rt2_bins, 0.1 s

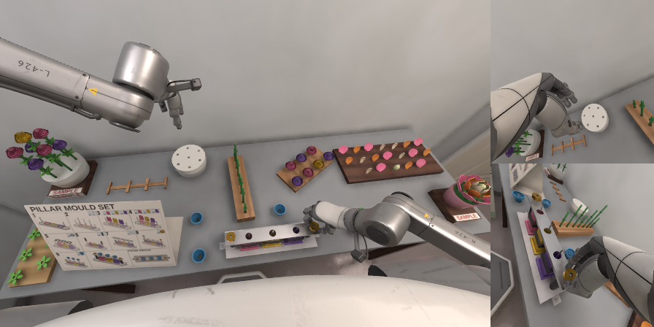R 306 -261 117, 0 0 -100, 75 67 0, 23, tips 15 31 134, 26 69 136, 7 71 136, -12 47 60. L 584 140 382, 0 0 -100, -98 -17 0, 40, tips 14 -23 134, 25 -79 136, 6 -79 135, -11 -43 71. Base. Head -6 55. Camera 126 -8 785, 56 -6 -82, -11 -99 0

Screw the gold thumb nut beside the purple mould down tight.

0 128 129 128 128 128 133 198 128 128 128 128 128 128 128 128 128 128 128 128 128 128 128 128 128 128 157 128 128 128 128 128 128 128 128 128 128 128 128 128 128 128 128 128
